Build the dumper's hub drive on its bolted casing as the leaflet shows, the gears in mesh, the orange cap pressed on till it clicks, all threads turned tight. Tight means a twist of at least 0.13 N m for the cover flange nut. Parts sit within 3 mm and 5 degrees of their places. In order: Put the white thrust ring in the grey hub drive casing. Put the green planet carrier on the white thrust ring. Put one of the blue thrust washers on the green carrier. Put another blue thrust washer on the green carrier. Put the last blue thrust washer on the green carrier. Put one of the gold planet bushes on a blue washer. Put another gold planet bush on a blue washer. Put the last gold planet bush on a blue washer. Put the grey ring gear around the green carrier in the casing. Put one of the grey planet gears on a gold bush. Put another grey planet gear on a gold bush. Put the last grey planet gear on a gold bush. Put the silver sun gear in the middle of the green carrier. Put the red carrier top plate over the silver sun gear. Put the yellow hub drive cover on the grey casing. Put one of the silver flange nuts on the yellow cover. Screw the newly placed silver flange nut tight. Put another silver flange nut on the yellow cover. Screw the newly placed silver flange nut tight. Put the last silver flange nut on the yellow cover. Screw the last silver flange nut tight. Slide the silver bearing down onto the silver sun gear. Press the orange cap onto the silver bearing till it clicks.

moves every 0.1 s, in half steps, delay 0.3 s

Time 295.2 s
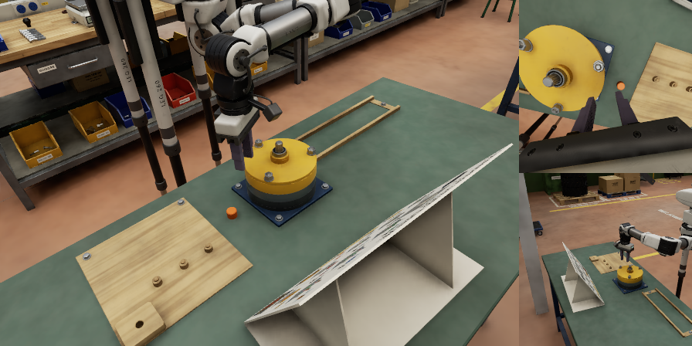C539 R485616401500600500474500404036e543553468

R488552492498442499500
R497530497498468499500
hold
hold
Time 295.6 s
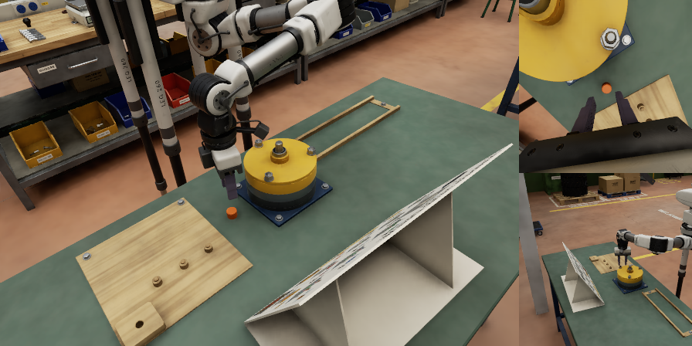C539 R476631395500600500546500411036e538555456

hold
hold
hold
hold
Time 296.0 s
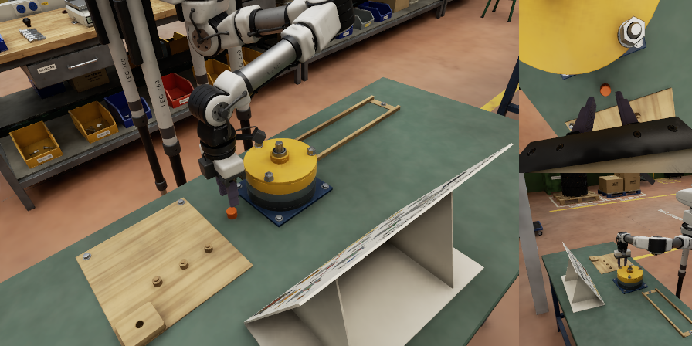C539 R476633395500600500554500416036e538556456

R499520502501500503500
R497538501
R498548499
R500546500
R500538500
R500528500
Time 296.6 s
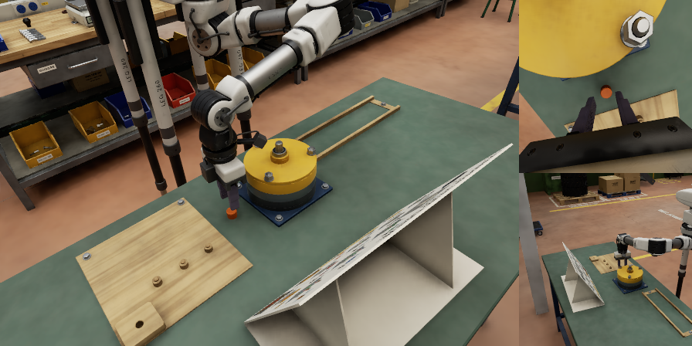C539 R476637395499600500554501416036e538558456

R500514500
R500506500
hold
R500500500500500500475
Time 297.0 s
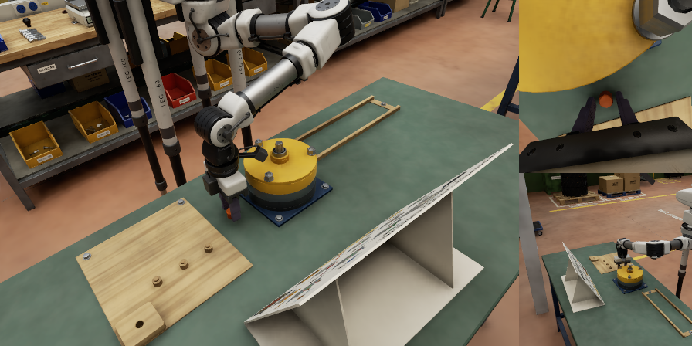C539 R476646395499600500554501416036e538562454

hold
hold
hold
hold
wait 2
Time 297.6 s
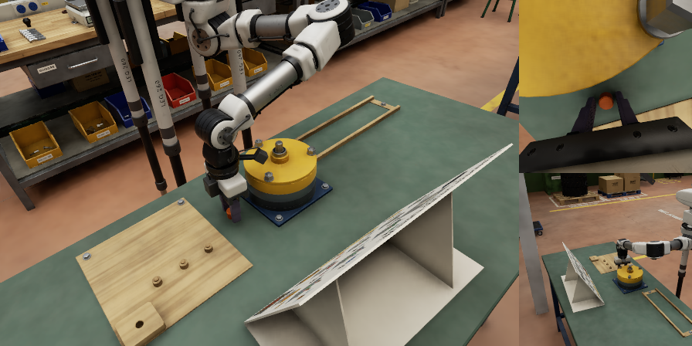C539 R476646395499600500554501416035e538562454

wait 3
R500478500
R502452501
R507426504
R516410509500498500500
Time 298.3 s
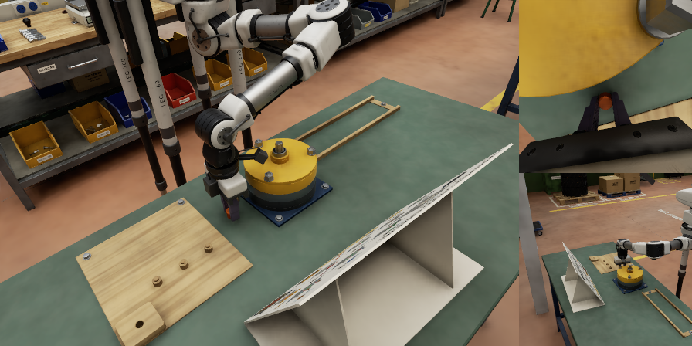C539 R476646395499600500554501416023e538562454

R529406520
R539410527
R550418533
R557424537e528494570
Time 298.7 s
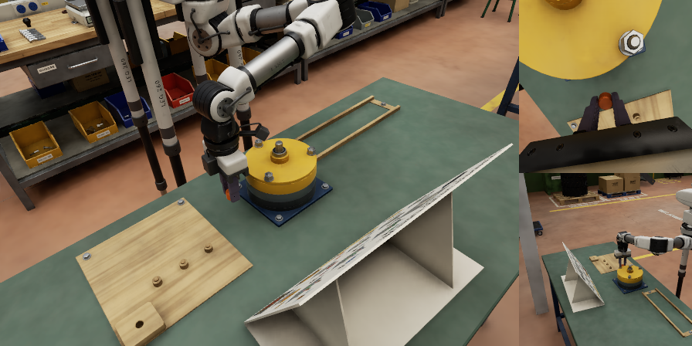C539 R478630396499600500554500416023e539555458

R564432544e530506575
R569440546e527500580
R571448546
R566458544501498498500
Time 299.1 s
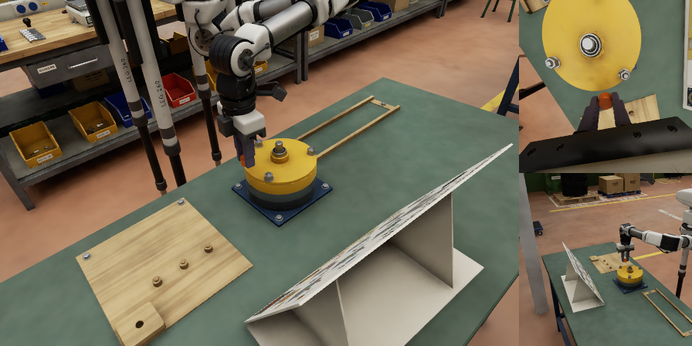C539 R489612404499600500554500416023e544548472

R550484533
R533506521
R516512509
hold
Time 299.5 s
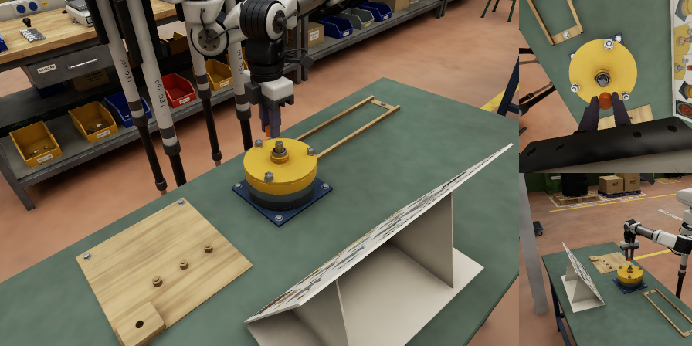C539 R503602413500600499555500416023e548547489

hold
hold
hold
hold
hold
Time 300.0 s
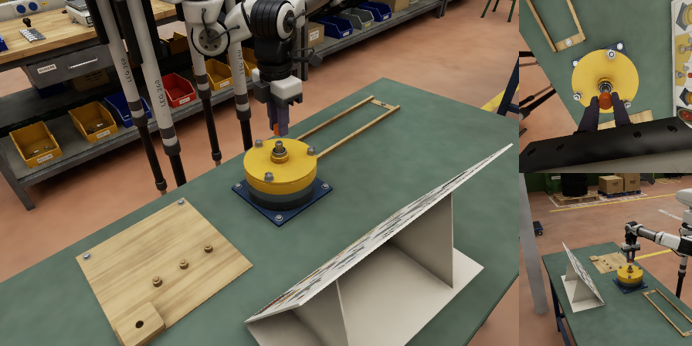C539 R505604415500600500555500416023e549548494

R498516499499500502500
R496532501
R496534501
R496526499
R500522500
R500524500
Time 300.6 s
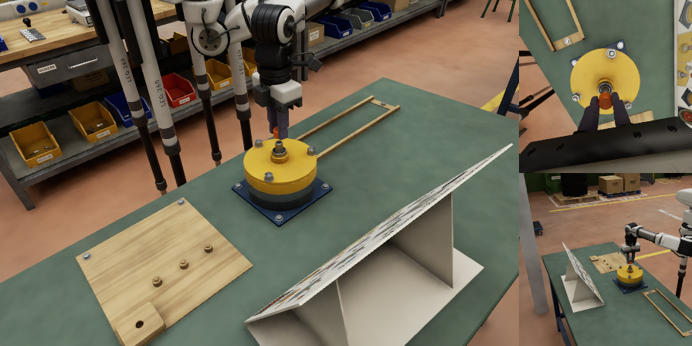C539 R505607415499600500555500416023e549550493

R500530500
R500530500
R499516502
hold
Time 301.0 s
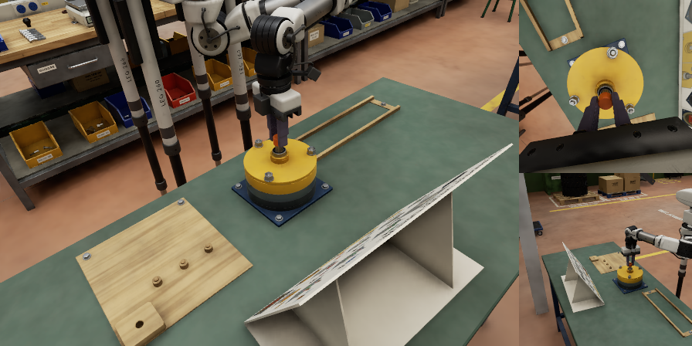C539 R505612415500600500555500416023e550552493

hold
R500510500
R500506500
R500502500
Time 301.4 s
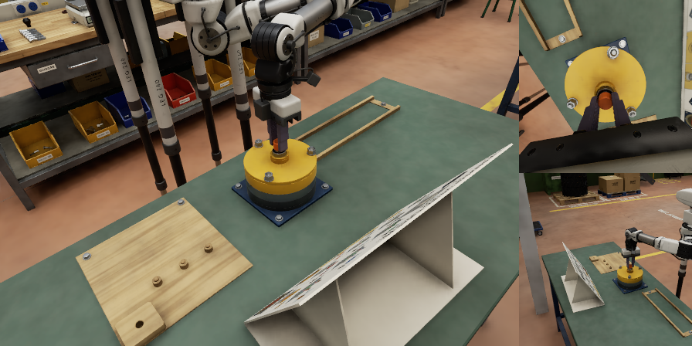C539 R505614415500600499555499416023e550553493

R500498500
R500496500
hold
hold
R500496500500500500510
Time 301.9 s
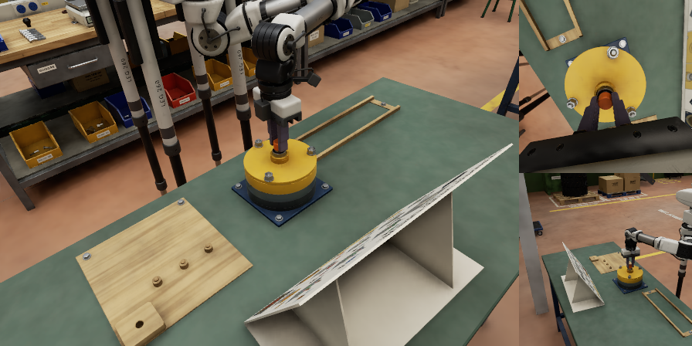C539 R505614415499600500555500416023e550553493

R500498500500500500508
hold
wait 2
R500500500
hold
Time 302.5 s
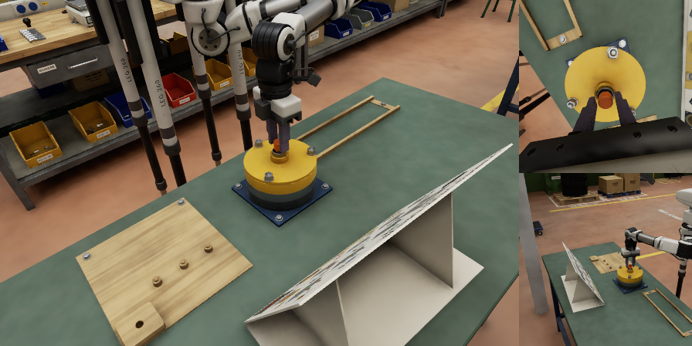C539 R505614415499600500555500416033e550553493

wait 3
R500480500
R499456502
R505440512
R512436529500500500540
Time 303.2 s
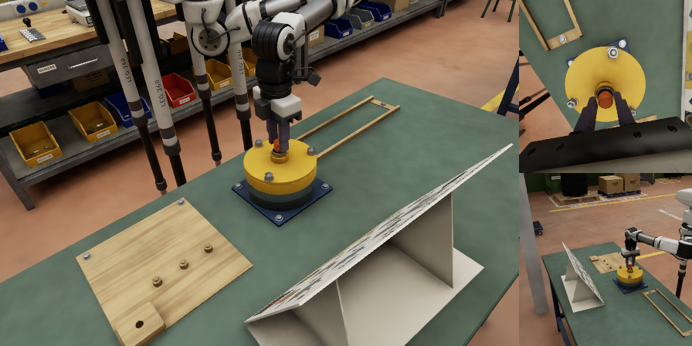C539 R505613415499600500555500416031e550553493

R521440553500500500540
R527446574500500500540
R532454584502500501540
R532462588502500501536
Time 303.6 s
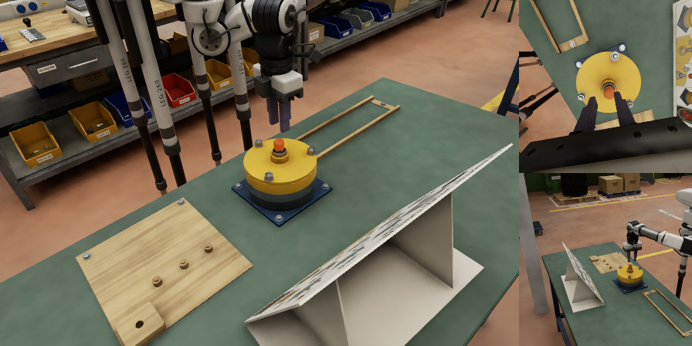C539 R507600421500600499555500416031e549547501

R534468589
R533470586
R525476571
R519484552
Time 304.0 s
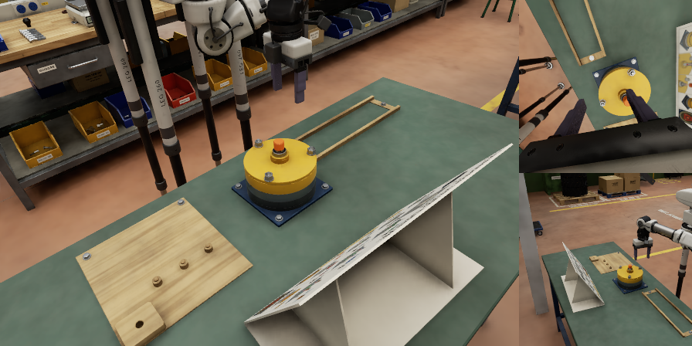C539 R513592437499600500555500416079e548547516

R510492526
R503498509
R500500500501500498500
hold
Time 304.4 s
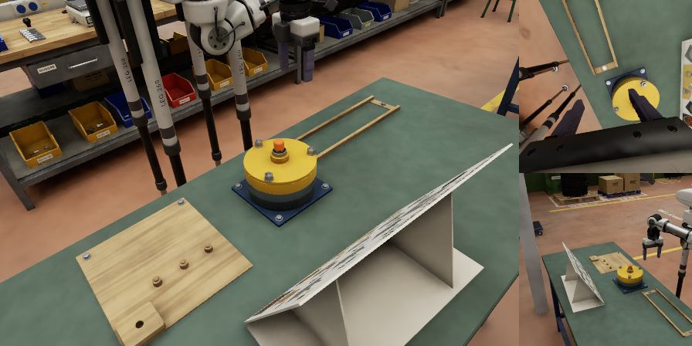C539 R517587450499600500555500416080e545550533

R500500500
hold
hold
hold
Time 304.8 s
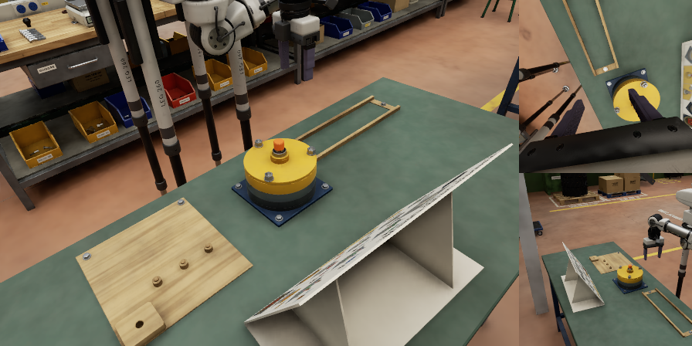C539 R517587450500600500555500416080e544550534

hold
hold
hold
hold
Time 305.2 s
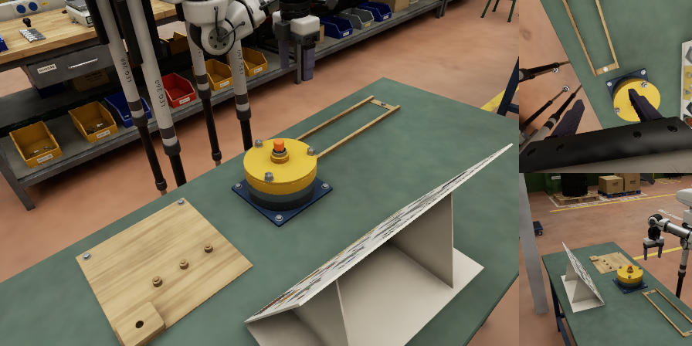C539 R517587450500600500555500416080e544550534

hold
hold
hold
hold
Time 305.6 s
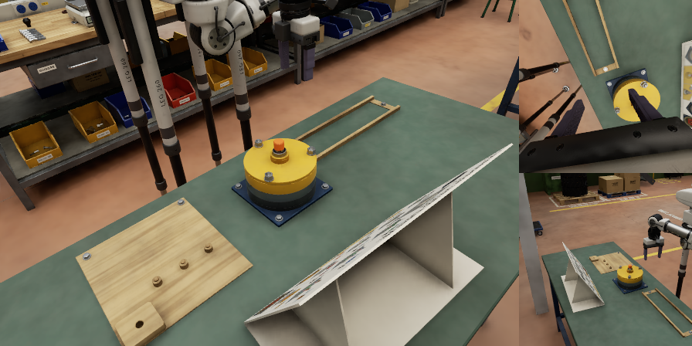C539 R517587450500600500555500416080e544550534

done
